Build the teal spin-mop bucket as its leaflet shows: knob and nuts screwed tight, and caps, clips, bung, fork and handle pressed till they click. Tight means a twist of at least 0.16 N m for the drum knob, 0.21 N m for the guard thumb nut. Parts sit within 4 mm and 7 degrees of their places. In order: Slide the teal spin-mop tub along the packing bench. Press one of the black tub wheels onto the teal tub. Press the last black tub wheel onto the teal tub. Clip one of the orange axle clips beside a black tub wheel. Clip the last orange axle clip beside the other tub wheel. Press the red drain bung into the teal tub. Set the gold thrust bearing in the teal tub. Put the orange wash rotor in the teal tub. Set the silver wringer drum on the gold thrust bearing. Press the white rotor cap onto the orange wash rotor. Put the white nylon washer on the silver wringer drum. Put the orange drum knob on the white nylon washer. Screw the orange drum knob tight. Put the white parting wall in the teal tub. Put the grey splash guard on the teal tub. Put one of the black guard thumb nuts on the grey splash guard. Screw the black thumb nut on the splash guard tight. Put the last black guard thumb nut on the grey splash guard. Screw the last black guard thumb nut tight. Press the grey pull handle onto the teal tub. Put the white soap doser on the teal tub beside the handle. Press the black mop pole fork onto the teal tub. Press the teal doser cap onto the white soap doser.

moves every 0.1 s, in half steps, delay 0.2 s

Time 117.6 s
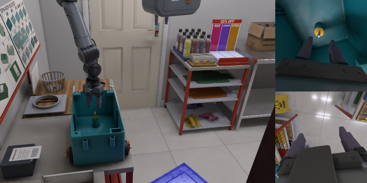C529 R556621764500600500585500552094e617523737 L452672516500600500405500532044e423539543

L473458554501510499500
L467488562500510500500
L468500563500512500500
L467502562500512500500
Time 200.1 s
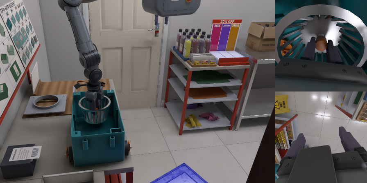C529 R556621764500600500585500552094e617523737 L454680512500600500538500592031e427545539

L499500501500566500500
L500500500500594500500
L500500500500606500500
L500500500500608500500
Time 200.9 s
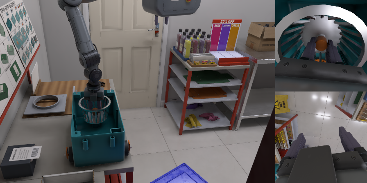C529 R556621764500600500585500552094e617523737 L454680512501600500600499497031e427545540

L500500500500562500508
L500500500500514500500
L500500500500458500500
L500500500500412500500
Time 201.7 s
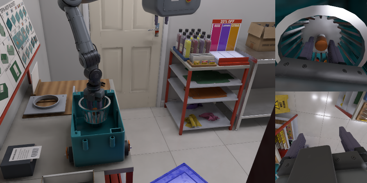C529 R556621764500600500585500552094e617523737 L454680512501600500599499483039e426546540

L500500500500390500500
L499500501500390503500
L500500500499392501500
L501500499500392500500
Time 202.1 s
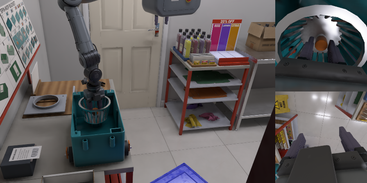C529 R556621764500600500585500552094e617523737 L454680512501600500579500562039e426546540

L499500501500392500500
L500500500500392500500
L500500500500392500500
L500500500500390500500
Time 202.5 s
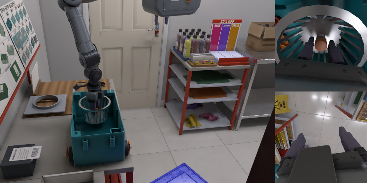C529 R556621764500600500585500552094e617523737 L454680512500600500507500600039e427545540

L501500499499390501500
L500500500499392501500
L501500501500392500500
L500500500500392500500
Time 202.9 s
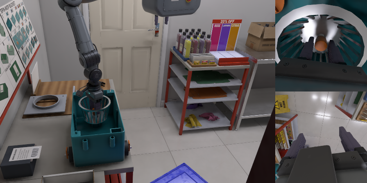C529 R556621764500600500585500552094e617523737 L454680512500600500430500572039e427545539

L500500500500392500500
L500500500500392500500
L500500500500392500500
L500500500500390500500
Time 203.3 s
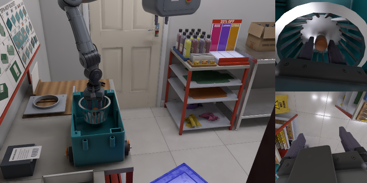C529 R556621764500600500585500552094e617523737 L454680512500600500400500496039e427545539

L500500500500390500500
L500500500500390500500
L500500500500392500500
L500500500500392500480
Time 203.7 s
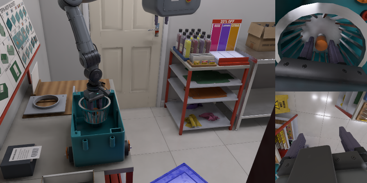C529 R556621764500600500585500552094e617523737 L454680512500600500436500423039e427545539

L500500500500392500500
L500500500500398500500
L500500500500438500500
L500500500500480500500
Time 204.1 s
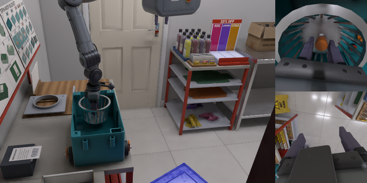C529 R556621764500600500585500552094e617523737 L454680512500600500514500401039e427545539

hold
hold
L500500500500546500500
L500500500500594500500
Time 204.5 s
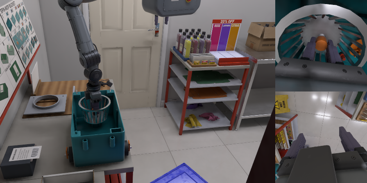C529 R556621764500600500585500552094e617523737 L454680512500600500541500409031e427545538

L500500500500608500500
L500500500500608500500
L500500500500608500500
L500500500500610500500
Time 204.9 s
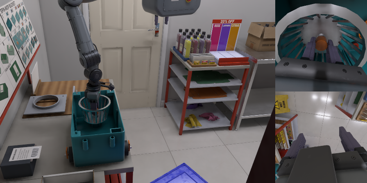C529 R556621764500600500585500552094e617523737 L454680512500600500486500401031e427545539

L500500500500610500500
L500500500500608500500
L500500500500608500500
L500500500500608500500
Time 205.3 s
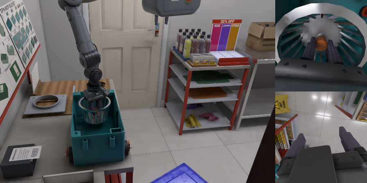C529 R556621764500600500585500552094e617523737 L454680512500600500417500444031e427545539

L500500500500610500500
L500500500500608500500
L500500500500608500500
L500500500499608499500
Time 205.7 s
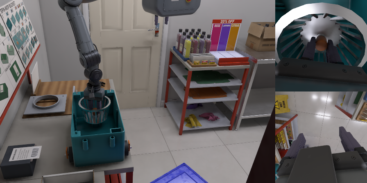C529 R556621764500600500585500552094e617523737 L454680512500600500403500524031e427545539

L500500500499610499500
L500500500500610500500
L500500500499608499500
L500500500499608499500
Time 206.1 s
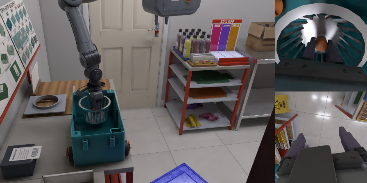C529 R556621764500600500585500552094e617523737 L454680512500600500453500588031e427545539

L499500501500608500500
L500500500500610500500
L500500500500610500500
L499500501500608500500
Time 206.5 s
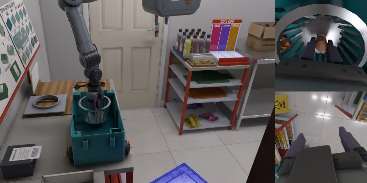C529 R556621764500600500585500552094e617523737 L454680512500600500534500594031e427545539

L499500501500608500500
L499500501500608500500
L500500500500608500500
L500500500500610500500
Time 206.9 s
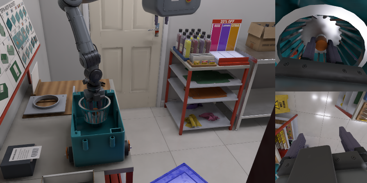C529 R556621764500600500585500552094e617523737 L454680512500600500593500538031e427546539

L500500500500610500500
L500500500500602500510
L500500500500562500508
L500500500500514500500
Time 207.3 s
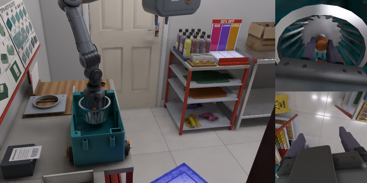C529 R556621764500600500585500552094e617523737 L454680512500600500590500456031e427546540

L500500500500458500500
L500500500500412500500
L500500500500394500500
L500500500500392500500
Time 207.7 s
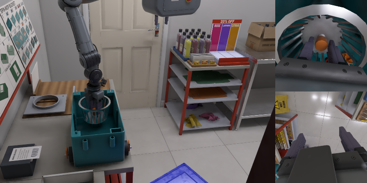C529 R556621764500600500585500552094e617523737 L454680512500600500584500445039e427546540

L500500500500392500500
L500500500500390500500
L500500500500390500500
L500500500500392500500
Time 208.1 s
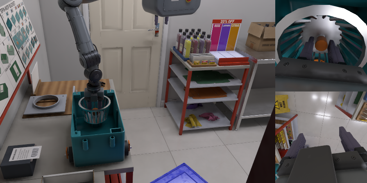C529 R556621764500600500585500552094e617523737 L454680512500600500597500524039e427546539

L500500500500392500500e497502505
L501500499499392499500
L500500503500392500500
L500500500499390501500
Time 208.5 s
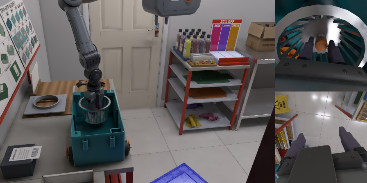C529 R556621764500600500585500552094e617523737 L454680512500600500547500588039e427546540

L500500500499390501500
L500500500500392500500
L500500500500392500500
L500500500500390500500
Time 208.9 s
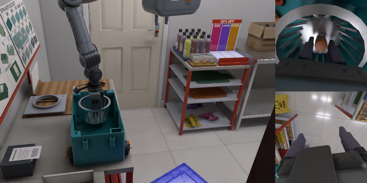C529 R556621764500600500585500552094e617522737 L454680512500600500465500594039e427546540

L500500500500392500500
L500500500500392500500
L500500500500392500500
L500500500500390500500
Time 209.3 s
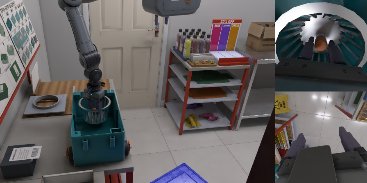C529 R556621764500600500585500552094e617522737 L454680512500600500407500537039e427545539

L501500499500390500500
L500500500500392500500
L500500500500392500500
L500500500500392500500
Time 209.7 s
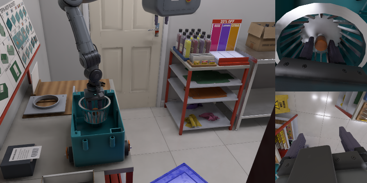C529 R556621764500600500585500552094e617522738 L454680512500600500410500456039e427545539

L500500500499392499500
L500500500499390499480
L500500500499390501500
L500500500499400501500
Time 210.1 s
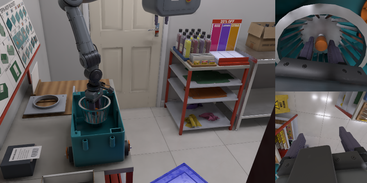C529 R556621764500600500585500552094e617522737 L454680512500600500472500404039e427545539

L500500500501438501500
hold
hold
hold
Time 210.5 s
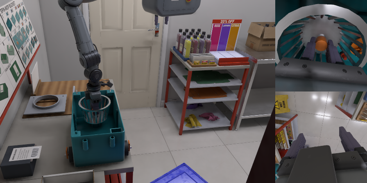C529 R556621764500600500585500552094e617522737 L454680512500600499540499408031e428545538

hold
hold
L500500500501546499500
L500500500501594499500
L500500500501608499500
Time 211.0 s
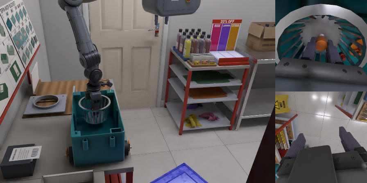C529 R556621764500600500585500552094e617522737 L454680512500600499536499407030e427545538

L500500500501608499500
L500500500501608499500
L500500500501608499500
L500500500501608499500
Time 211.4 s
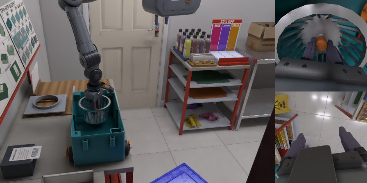C529 R556621764500600500585500552094e617522738 L454680512500600499456499410030e427545539

L500500500501610499500
L500500500500610497500
L500500500500608497500
L500500500500608497500
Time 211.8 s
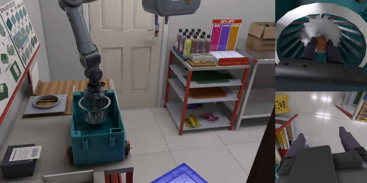C529 R556621764500600500585500552094e617522737 L454680512499600499404499473030e427545539

L500500500500610497500
L500500500500610497500
L500500500499608499500
L500500500499608499500
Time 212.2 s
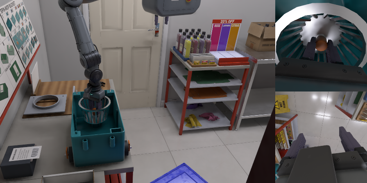C529 R556621764500600500585500552094e617522737 L454680512499600500415499553030e427546539

L500500500499610499500
L500500500499610499500
L500500500499608499500
L500500500497608500500
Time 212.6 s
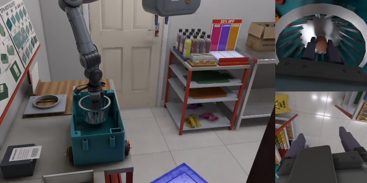C529 R556621764500600500585500552094e617522737 L454680512500600501483499599030e427546539

L500500500497608500500
L500500500497608500500
L500500500499610501500
L500500500499610501500
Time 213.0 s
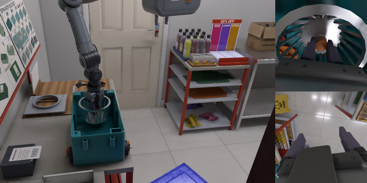C529 R556621764500600500585500552094e617522737 L454680512500600500561499579030e427546539

L499500501499608501500
L499500501500608500500
L499500501500610500500
L500500500500610500500
